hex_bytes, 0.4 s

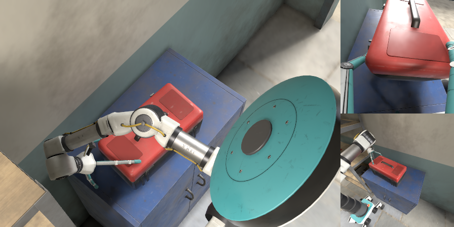R -226 1665 668, 53 74 42, 41 21 -89, 175, tips 0 -88 199, 123 69 175, -120 69 177. Base. Camera 2670, 0 89 46, 100 0 0

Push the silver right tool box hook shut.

8307B07E57E17FB9670008007CF80E77C828837800800800800800800
